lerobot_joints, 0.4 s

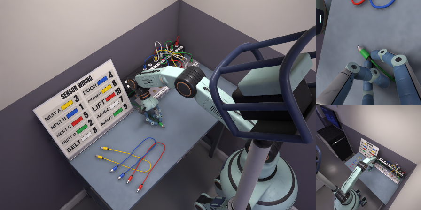R joints -7 60 61 6 91 9, 463 93 17, -65 4 -76, 76 -4 -65, 22, tips 0 28 102, 14 6 146, -12 6 146. Torso joints 287. Base. Camera -89 673 1240, 41 -43 -80, -72 -70 0
{"j1.pos": -7.3, "j2.pos": 60.2, "j3.pos": 61.4, "j4.pos": 6.1, "j5.pos": 91.3, "j6.pos": 8.5, "grip.pos": 16, "thumb_x.pos": 0.0, "thumb_y.pos": 28.4, "thumb_z.pos": 102.4, "index_x.pos": 13.9, "index_y.pos": 6.0, "index_z.pos": 146.1, "middle_x.pos": -12.4, "middle_y.pos": 5.7, "middle_z.pos": 146.2, "t1.pos": 287.0, "forward.pos": 0.0, "left.pos": 0.0, "turn_left.pos": 0.0}

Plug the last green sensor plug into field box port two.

{"j1.pos": -7.4, "j2.pos": 60.5, "j3.pos": 61.6, "j4.pos": 6.0, "j5.pos": 90.7, "j6.pos": 8.5, "grip.pos": 0, "thumb_x.pos": 0.0, "thumb_y.pos": 28.4, "thumb_z.pos": 102.4, "index_x.pos": -1.5, "index_y.pos": 3.9, "index_z.pos": 138.7, "middle_x.pos": 3.3, "middle_y.pos": 2.7, "middle_z.pos": 137.8, "t1.pos": 286.7, "forward.pos": 0.0, "left.pos": 0.0, "turn_left.pos": 0.0}
